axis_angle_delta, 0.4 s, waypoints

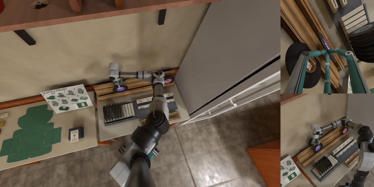R 569 -351 237, 1 0 -100, 9 100 0, 0, tips 0 -3 198, 6 4 199, -4 3 198. Base. Head -49 64. Camera 17 -57 1270, 28 -32 -90, -75 -66 0

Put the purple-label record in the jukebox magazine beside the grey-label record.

position: -6.9 4.6 9.7; rotation: -0.01 0.03 1.00 26.9; gripper: 2.4; thumb: 0.0 1.8 -0.8; index: -2.4 -1.4 -1.2; middle: 2.2 -1.3 -1.2
base: 0.0 0.0 0.0
head: 0.1 0.0
